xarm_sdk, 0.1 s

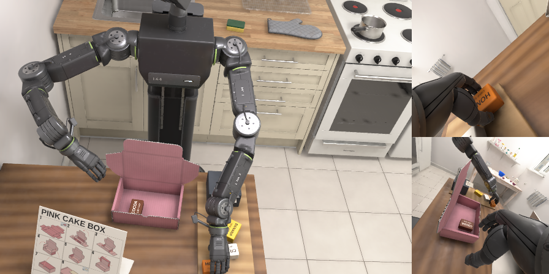R 493 -251 1023, -16 7 -98, 42 91 0, 60, tips 12 3 105, 17 75 105, 3 75 105, -10 76 102, -23 78 91. L 740 156 851, 19 1 -98, -98 -4 -19, 40, tips 13 -12 105, 18 -64 105, 3 -64 105, -11 -65 102, -23 -64 91. Base. Camera 1398 -13 2148, -69 9 -72, 2 99 10
right.set_servo_cartesian([492.8, -251.0, 1022.7, -179.8, -10.1, 155.0])
right.set_gripper_position(630)
right.move_thumb(12.2, 3.0, 104.6)
right.move_index(17.4, 75.5, 105.3)
right.move_middle(3.4, 75.2, 105.3)
right.move_ring(-10.4, 75.7, 101.9)
right.move_little(-23.3, 77.6, 90.8)
left.set_servo_cartesian([740.4, 156.4, 850.9, -169.2, 0.1, -87.8])
left.set_gripper_position(417)
left.move_thumb(13.4, -11.8, 104.6)
left.move_index(17.7, -64.1, 105.2)
left.move_middle(3.1, -63.9, 105.3)
left.move_ring(-10.8, -64.5, 101.9)
left.move_little(-23.0, -64.5, 91.5)
base.move(0.0, 0.0, 0.0)

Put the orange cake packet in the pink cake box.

right.set_servo_cartesian([493.1, -251.1, 1022.5, -179.7, -10.1, 155.0])
right.set_gripper_position(629)
right.move_index(17.4, 75.1, 105.1)
right.move_middle(3.5, 75.4, 105.3)
right.move_ring(-10.4, 75.8, 101.9)
right.move_little(-23.3, 77.7, 91.1)
left.set_servo_cartesian([741.0, 156.0, 859.7, -169.1, 0.1, -87.8])
left.set_gripper_position(259)
left.move_thumb(13.5, -31.2, 101.5)
left.move_index(17.5, -53.6, 103.3)
left.move_middle(3.3, -57.6, 104.0)
left.move_ring(-10.7, -62.7, 101.7)
left.move_little(-23.0, -63.6, 91.6)
base.move(0.1, 0.1, 0.0)
